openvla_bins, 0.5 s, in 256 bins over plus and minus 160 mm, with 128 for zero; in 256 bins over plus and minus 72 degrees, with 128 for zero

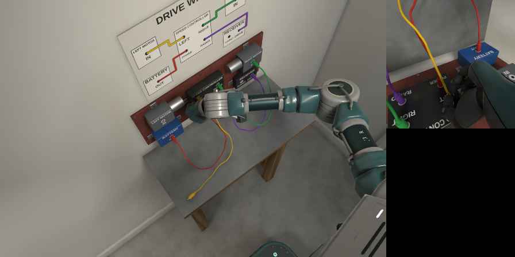R 29 -94 1066, -3 -57 82, -46 74 49, 0, tips 20 35 106, 20 53 108, 6 44 63, -10 42 57, -22 42 51. Base. Camera 1112, -12 -45 -89

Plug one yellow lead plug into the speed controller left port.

127 129 126 128 128 128 32 126 112 134 125 148 134 128 128 137 128 127 132 128 126 133 128 128 128
